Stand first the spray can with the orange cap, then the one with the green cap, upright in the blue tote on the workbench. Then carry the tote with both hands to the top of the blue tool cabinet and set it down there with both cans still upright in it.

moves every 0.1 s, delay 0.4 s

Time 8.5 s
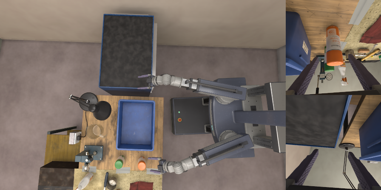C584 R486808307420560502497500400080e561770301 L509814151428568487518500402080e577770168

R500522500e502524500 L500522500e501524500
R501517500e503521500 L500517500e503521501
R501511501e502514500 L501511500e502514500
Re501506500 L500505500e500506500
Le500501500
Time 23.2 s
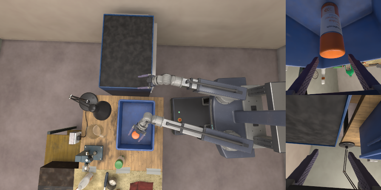C584 R486806307419559502497499400080e562769301 L478809199458564436584500446079e528769232

L485499467500520501500
L485499467500520500500
L487499468500520500500
L488500468500521500500
L491502469500521499500
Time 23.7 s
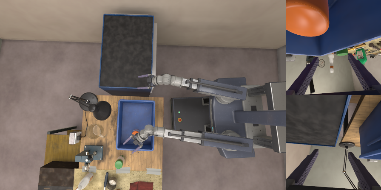C584 R486806307419559502497499400080e561769301 L468803180438555444567500426079e531769213

L493503469501520498500
L496506472501519497500
L499507473501519496500
L502508478500517495500
L504507484500513495500
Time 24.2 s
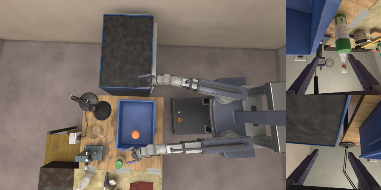C584 R486806307419559502497499400080e561769301 L461804164423556469538500407079e534769186

L504506490500509496500
L504504494500506497500
L503502496
hold
hold
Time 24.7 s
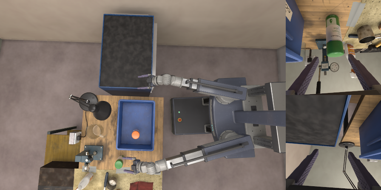C584 R486806307419559502497500400080e561769301 L461807152421561492509500400079e534769163

hold
hold
hold
L500499502
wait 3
L500500500
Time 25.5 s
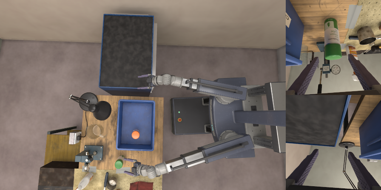C584 R486806307419559502497500400080e561769301 L462809150423564497504500400079e534769160

R501504500e500505500 L500504500e500505499
R501511500e500512500 L500511500e500512499
R500520500e499519500 L501520500e500519499
R500526500e498523500 L501526500e498523499
R500530500e497525500 L500530500e497525499
R500528500e498524500 L500528500e497524499
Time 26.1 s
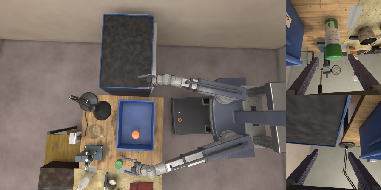C584 R486807307419559502497500400080e561769301 L461810150423564497504500400079e533769160

R500527500e499524500 L500527500e498524499
R501525500e500524500 L501526500e500524499
R501521500e502524500 L501522500e502524499
R500513501e503518500 L501513500e503518499
hold
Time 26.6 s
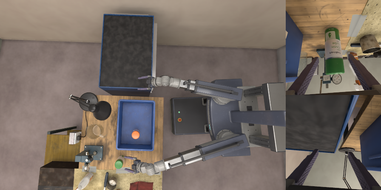C584 R486819307420560502497500400080e561780301 L461822150424565497504500400079e533780160

hold
R501498500
hold
hold
L490501500500500499500
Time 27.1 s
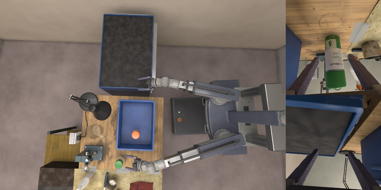C584 R486827307419559502497499400080e561790301 L462830150423563497504500400079e534790160

L479504499500500497500
L471506499500500496500
L471506499501500496500
L476504499501500497500
L483503499500500498500
L491501500
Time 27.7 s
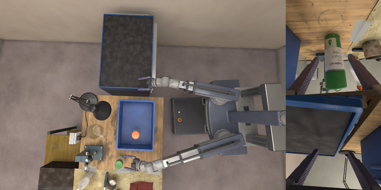C584 R486827307419559502497500400080e561790301 L458831150424565497504499400079e529790160

hold
L501499500500500500500
L501499500
hold
L500499500500500500460
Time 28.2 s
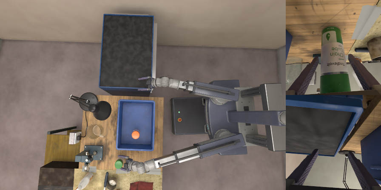C584 R486827307419559502497500400080e561790301 L447833150427569497504500400079e516790158

L500499500500500500460
L501499500500500500460
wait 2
L500499500500500500460
L500499500500500500460
L500499500500500500490
L500499500500500500490
